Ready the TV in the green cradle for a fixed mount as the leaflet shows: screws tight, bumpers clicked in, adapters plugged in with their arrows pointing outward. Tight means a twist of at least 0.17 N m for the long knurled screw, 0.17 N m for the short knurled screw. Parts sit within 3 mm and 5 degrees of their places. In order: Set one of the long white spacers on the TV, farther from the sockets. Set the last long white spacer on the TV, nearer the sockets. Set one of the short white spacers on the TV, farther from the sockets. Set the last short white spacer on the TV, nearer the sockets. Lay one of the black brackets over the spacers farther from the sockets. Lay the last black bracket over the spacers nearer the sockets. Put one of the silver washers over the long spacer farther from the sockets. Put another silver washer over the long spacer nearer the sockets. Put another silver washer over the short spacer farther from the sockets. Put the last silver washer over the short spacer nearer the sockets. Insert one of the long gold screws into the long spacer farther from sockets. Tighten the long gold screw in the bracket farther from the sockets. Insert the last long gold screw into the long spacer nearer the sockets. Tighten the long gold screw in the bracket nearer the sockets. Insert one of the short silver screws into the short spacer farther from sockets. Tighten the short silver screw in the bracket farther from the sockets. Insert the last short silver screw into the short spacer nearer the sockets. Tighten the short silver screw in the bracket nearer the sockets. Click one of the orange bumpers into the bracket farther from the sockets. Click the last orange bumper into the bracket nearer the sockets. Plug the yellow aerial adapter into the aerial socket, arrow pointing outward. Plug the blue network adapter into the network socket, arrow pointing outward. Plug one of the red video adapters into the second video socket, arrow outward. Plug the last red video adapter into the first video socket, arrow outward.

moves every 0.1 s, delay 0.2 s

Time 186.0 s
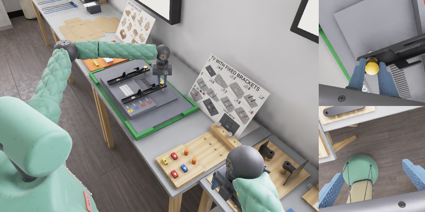C544 R554682334500600500554500416110e566657212 L506732542500600500401500513023e381662522

L499498498500555500500
L499497498500551500510
L499497498500531500508
L499497498500512500500
hold
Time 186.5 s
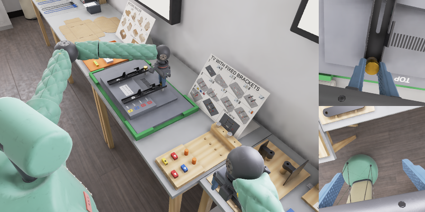C544 R554682334500600500554500416110e566657212 L506732542500600500463500593023e381663522

L500499499500496500500
L500499500500477500500e507497500
L500499499500456500500
L499498499500447500500
L499498499500447500500e507498500
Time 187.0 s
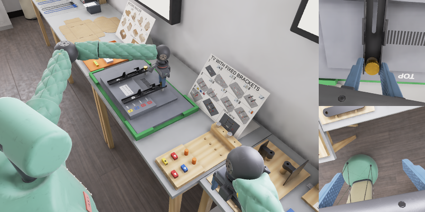C544 R554682334500600500554500416110e566657212 L506732541500600500454500589031e381663522

L499498499500445500500
L500497499501444500500
L499498499500445500500e509500501
L499498499500445500500
L500498499500446500500e507497500
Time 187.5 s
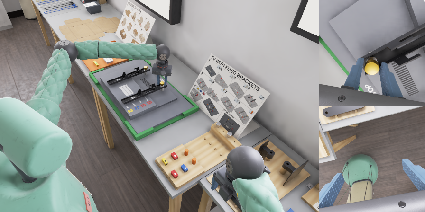C544 R554682334500600500554500416110e566657212 L506732541500600500400500497031e381662522

L500499499500445500500
L500497499500446500500
L499499499500446500500e507498500
L499499499500446500500
L500497499500446500500
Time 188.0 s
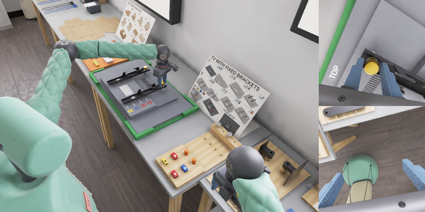C544 R554682334500600500554500416110e566657212 L506731541500600500442500419031e381662522

L500498499500446500500e507498500
L499498499500445500500
L499498499500445500500
L499499499500445500500e509501501
L500498499500445500500
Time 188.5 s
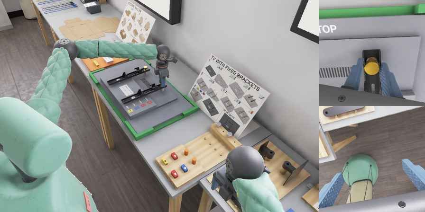C544 R554682334500600500554500416110e566657212 L506731542500600500539500408031e382660521

L500498499500446500500e508497500
L499499499500446500500
L500497499500446500500e507498500
L499498498500446500500
L499498498500446500500e506498500
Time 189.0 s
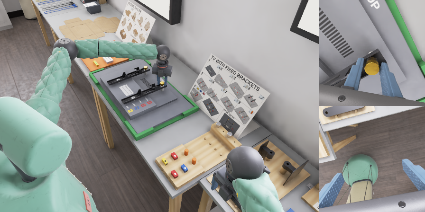C544 R554682334500600500554500416110e566657212 L506732542500600500600500497031e382659521

L499499499500445500500
L500498499501445500500
L500498499501445500500e508498500
L499498499500450500500
L499498499500469500500
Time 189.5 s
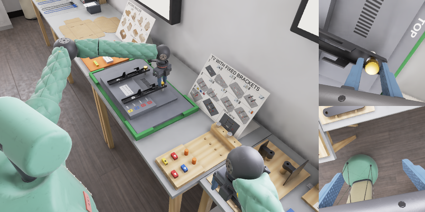C544 R554682334500600500554500416110e566657212 L506732541500600500562500579031e382659521

L499498499500489500500
hold
L500498499500500500483
hold
hold
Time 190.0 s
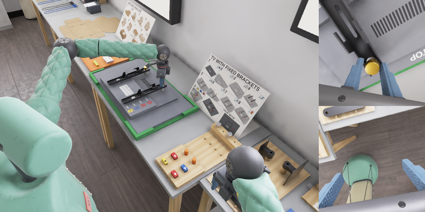C544 R554682334500600500554500416110e566657212 L506731541500600500519500598031e382658521

hold
hold
hold
L499498499500523500500e506499500
L499498499500546500500
L499498499500554500500
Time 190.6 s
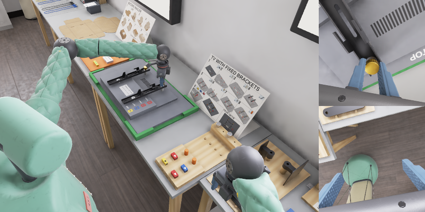C544 R554682334500600500554500416110e566657212 L506732542500600500532500595023e382658521

L499498499500555500500e508503501
L499498499500554500500
L499498499500555500500e506500500
L499498499500554500500
L499498499500554500500
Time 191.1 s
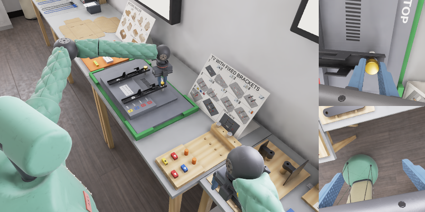C544 R554682334500600500554500416110e566657212 L506732542500600500595500532023e382659521

L499498499500554500500e509503501
L499498499500554500500
L499498499500554500500e509502501
L499498499500554500500
L500498499500555500500e507500500
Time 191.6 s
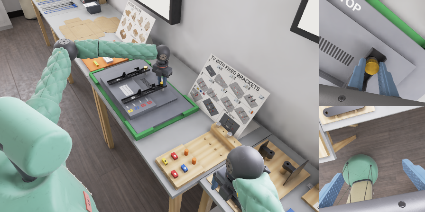C544 R554682334500600500554500416110e566657212 L506732542500600500577500436023e381660521

L499498499500554500500
L500498499500555500500
L499498499500555500500e509503501
L499498499500555500500
L499498498500555500500e509501501
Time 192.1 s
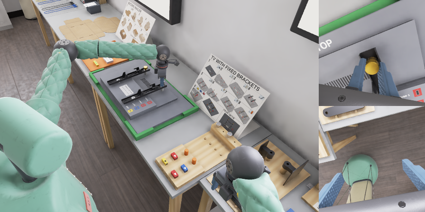C544 R554682334500600500554500416110e566657212 L506732542500600500485500401023e381661521

L499498498500554500500
L500498498500554500500e507500500
L499498498500554500500
L499498498500555500500
L499498498500555500500e509503501
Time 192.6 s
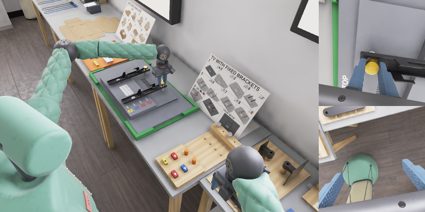C544 R554682334500600500554500416110e566657212 L506732542500600500407500462023e381661522

L499498498500554500500
L499498498500554500500e507499500
L499498498500554500500
L499498498500556500500
L499497498500551500510e508503501
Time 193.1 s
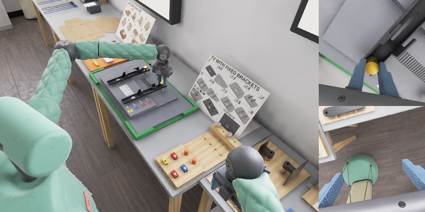C544 R554682334500600500554500416110e566658212 L506732542500600500426500568023e381663522

L499497498500532500508
L499498498500511500500
L499499499500502500500
L500498500500496500500
L500498499500477500500
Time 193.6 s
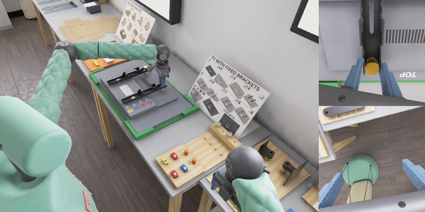C544 R554682334500600500554500416110e566657212 L506732541500600500467500595031e381663522

L500499499500456500500e507498500
L499498499500446500500
L499497499501446500500
L499498499501447500500e507498500
L500499499500446500500
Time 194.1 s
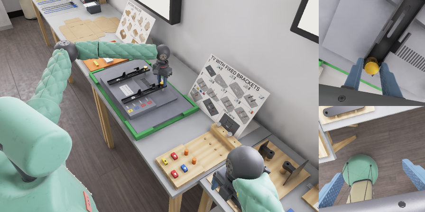C544 R554682334500600500554500416110e566657212 L506731542500600500411500546031e381663522

L500498499500445500500
L499498499500445500500e507498500
L499498499500445500500
L500498499500446500500
L500498499500445500500e509500501
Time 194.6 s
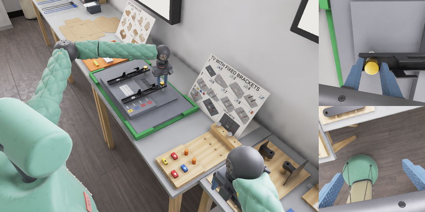C544 R554682334500600500554500416110e566658212 L506732542500600500414500449031e381662521

L499498499500445500500
L499498499500445500500e507496500
L499500498500447500500
L500497499500447500500
L500498499500446500500e507498500
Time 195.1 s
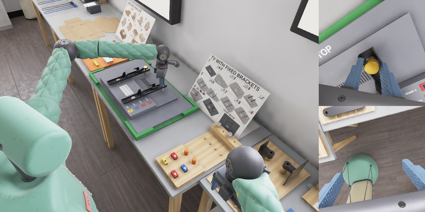C544 R554682334500600500554500416110e566657212 L506732542500600500490500400031e381661521

L500498499500445500500
L500497499500446500500
L499499499500445500500e507498500
L499499499500444500500
L500497499500446500500
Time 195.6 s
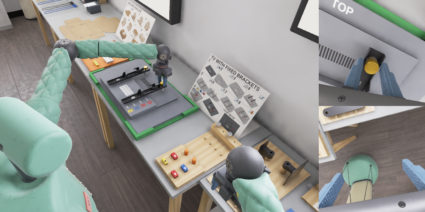C544 R554682334500600500554500416110e566657212 L506732542500600500586500448031e382660521

L499498499500446500500e509500501
L499498499500445500500
L499499498500446500500e507498500
L499499498500445500500
L500497499501444500500
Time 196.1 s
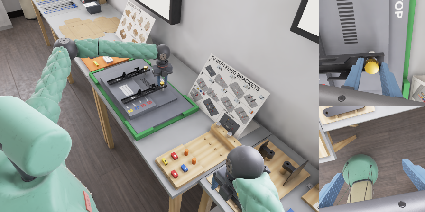C544 R554682334500600500554500416110e566657212 L506732541500600500589500546031e382659521

L500498500501445500500e508497500
L499499499500450500500
L499497499500469500500
L499498499500488500500
hold
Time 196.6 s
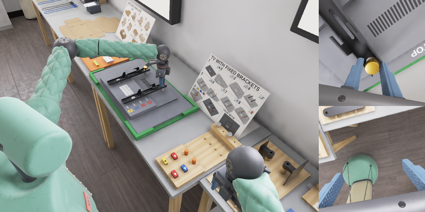C544 R554682334500600500554500416110e566657212 L506732541500600500522500597031e382658521

L500498499500500500483
L500498499
hold
hold
hold
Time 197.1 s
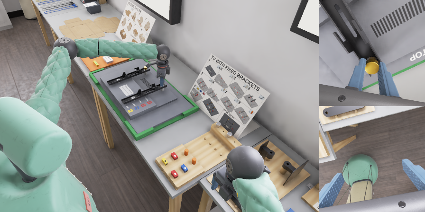C544 R554682334500600500554500416110e566657212 L506732542500600500518500598023e382658521

hold
L499498499500523500500e506499500
L499498499500546500500
L499498499500554500500
L499498498500555500500e508504501
L499498498500554500500
L499498498500554500500e509501501
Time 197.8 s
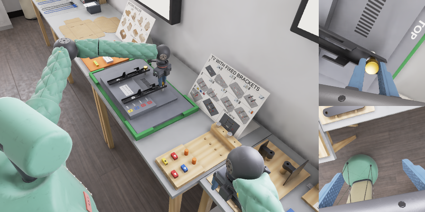C544 R554682334500600500554500416110e566657212 L506732542500600500574500567023e382659521

L499498498500555500500
L499498498500554500500e507501500
L499498499500554500500
L499498498500555500500
L499498498500556500500e509501501
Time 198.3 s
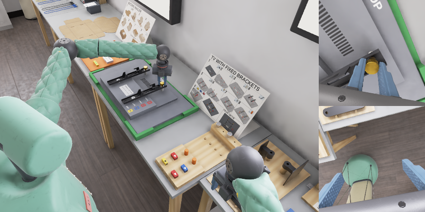C544 R554682334500600500554500416110e566658212 L506732542500600500593500463023e382660521

L499498498500555500500
L499498498500555500500
L499498499500555500500e510503501
L499498499500554501500
L499498499500554501500e508500500
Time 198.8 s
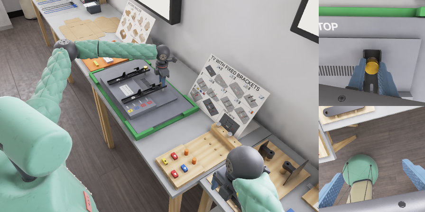C544 R554682334500600500554500416110e566657212 L506732542500600500525500403023e381661521

L499498499500555500500
L499498498500554500500
L499498499500554500500e509502501
L499498499500553500500
L499498499500555500500e509502501
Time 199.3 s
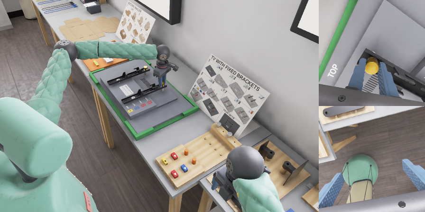C544 R554682334500600500554500416110e566657212 L506732542500600500430500428023e381662521

L499498499500556500500
L499498499500555500500e507500500
L499498499500555500500
L499498499500556500500
L499498499500554500500e509502501
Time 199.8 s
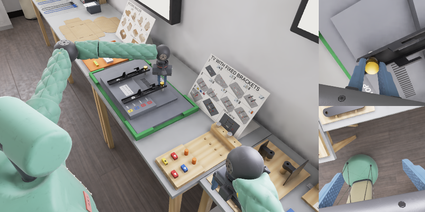C544 R554682334500600500554500416110e566657212 L506732542500600500403500523023e381662522

L499498499500554500500
L499498499500552500510e507499500
L499498499500531500508
L499498499500510500500
hold
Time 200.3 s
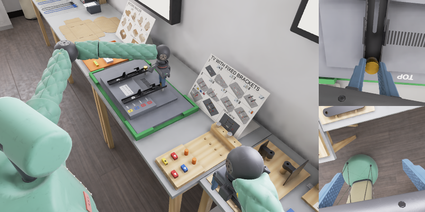C544 R554682334500600500554500416110e566657212 L506732542500600500463500593023e381663522

L500498499500496500500
L500498499500477500500
L500498498501457500500
L499498499501448500500e508500501
L499498499500446500500
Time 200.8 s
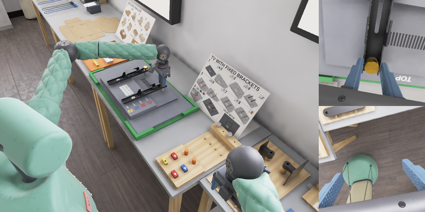C544 R554682334500600500554500416110e566658212 L506732542500600500446500584031e381663522

L499498499500445500500e507497500
L499500499500445500500
L500497499500446500500
L500497499500446500500e507497500
L499498499500447500500
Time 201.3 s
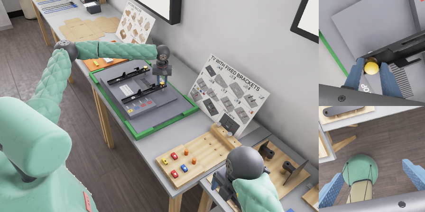C544 R554682334500600500554500416110e566657212 L506732542500600500400500498031e381662522

L500497499500446500500
L499499499500446500500e507499500
L500499499501446500500
L500498499500446500500
L500498499500445500500e509500501
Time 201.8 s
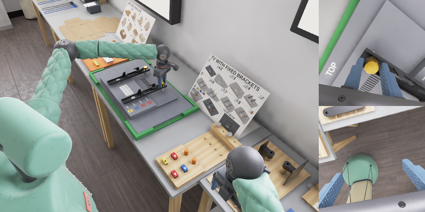C544 R554682334500600500554500416110e566658212 L506732542500600500458500409031e381661521

L499498499500447500500
L499498498500445500500e507497500
L499500499500446500500
L500497499500445500500e508499500
L500497499500446500500
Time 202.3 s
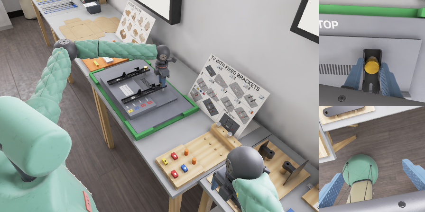C544 R554682334500600500554500416110e566657212 L506732541500600500547500412031e382661521

L499498499500446500500e507497500
L499499499500446500500
L500498499500446500500
L500498499500446500500e507499500
L499498499500446500500
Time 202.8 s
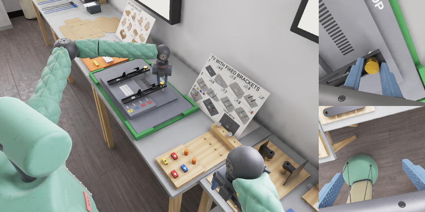C544 R554682334500600500554500416110e566657212 L506732542500600500600500494031e382659521

L499498498501447500500
L499499499501449500500e507497500
L500498499500468500500
hold
hold
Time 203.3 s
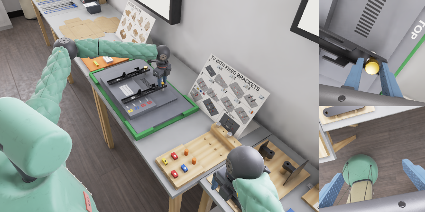C544 R554682334500600500554500416110e566657212 L506731542500600500560500580031e382658521

L499498499500500500483
hold
hold
hold
hold
hold
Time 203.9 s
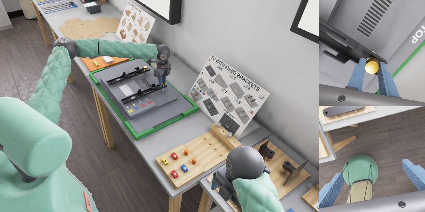C544 R554682334500600500554500416110e566657212 L506731542500600500559500581024e382658521

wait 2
L499499499500522500500
L499499499500545500500
L499498499500552500500e508504501
L499498499500553500500
L499498499500554500500e506500500
L499498499500554500500
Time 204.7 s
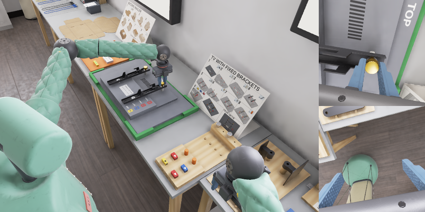C544 R554682334500600500554500416110e566657212 L506732542500600500595500531023e382660521

L499498499500554500500
L499498499500554500500e508503501
L499498499500554500500
L500498499500553500500e507499500
L500498499500544500500
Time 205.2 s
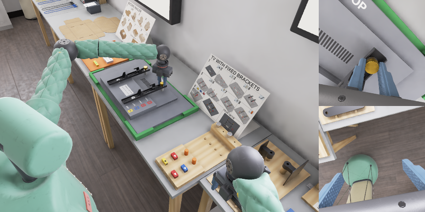C544 R554682334500600500554500416110e566657212 L506732542500600500583500444023e382661521

L500498499500535500500
L499498499500532500500
L499498499500532500500e509502501
L499498499500531500500
L500498499500531500500
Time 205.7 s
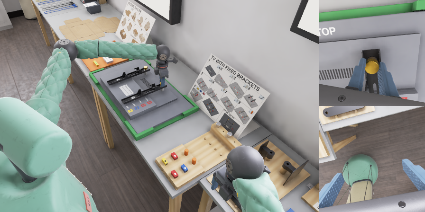C544 R554682334500600500554500416110e566657212 L506732542500600500518500402023e381661521

L500498499500531500500e507499500
L500498498500529500500
L500498499500497500500
L500498499500485500500
hold
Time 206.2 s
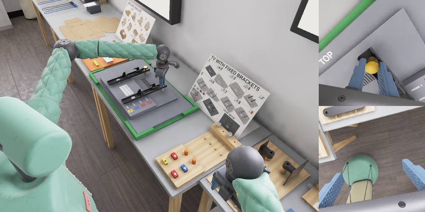C544 R554682334500600500554500416110e566657212 L506732542500600500462500407023e381661521

hold
hold
L499498499500512500500
L499498499500524500500
L499498499500519500500
hold
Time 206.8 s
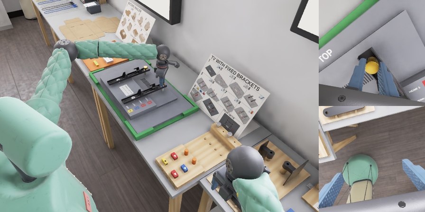C544 R554682334500600500554500416110e566657212 L506732542500600500468500405023e381662521

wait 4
L499498499
hold
hold
L499498499500513500500
L499498499500523500500e506498500
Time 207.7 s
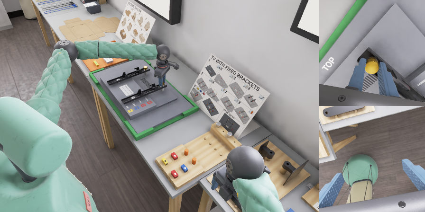C544 R554682334500600500554500416110e566657212 L506732542500600500453500412023e381662522

L499498499500518500500
hold
hold
hold
L500498498500501500511
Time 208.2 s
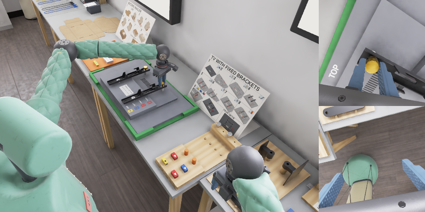C544 R554682334500600500554500416110e566657212 L506732542500600500435500424023e381661521

hold
hold
hold
L499492499
L500480499
L507474491501497500500
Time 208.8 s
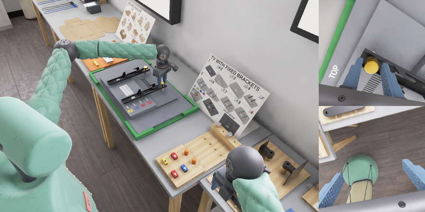C544 R554682334500600500554500416110e566657212 L506731541500600500434500425034e381661521

L520477477501492500500
L532485465500488500500e535492500
L537494459500486500500e540492499
L538498458500486500500e543494498
L537498458500487500500e544497497
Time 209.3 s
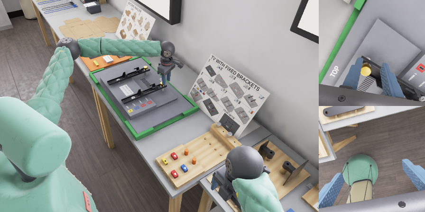C544 R554682334500600500554500416110e566657212 L514722533500600500442500418034e388658521

L538498458500486500500e546496495
L537499459500486500500e546498494
L538498458500486499500e549497492
L538498458500486499500
L536499460500486500500
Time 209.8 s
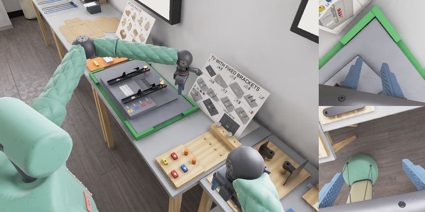C544 R554682334500600500554500416110e566657212 L537722508500600501469501405034e413654518

L537499459499486500500e549500487
L537499459500486499500e548499485
L536498460500486499500e548499483
L537498459500486500500e550500480
L537498460500486499500e550500478
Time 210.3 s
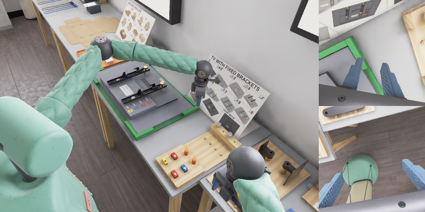C544 R554682334500600500554500416110e566657212 L558722485500600501495501400034e437652511

L536503461500487499500e549504477
L531509466500488499500e544507478
L522515475500491499500
L511519487500495500500
L503516496
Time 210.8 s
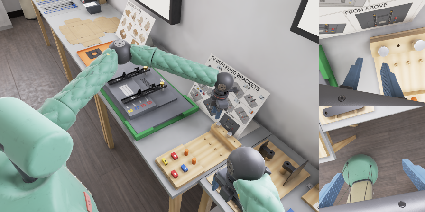C544 R554682334500600500554500416110e566657212 L576724466500600501518501402034e455651502

hold
L498500500
hold
hold
hold
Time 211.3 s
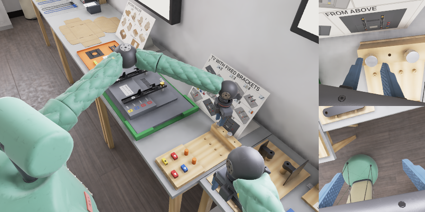C544 R554682334500600500554500416110e566657212 L579731462500600501522501403034e459655500

hold
L498499502
L498499503
hold
hold
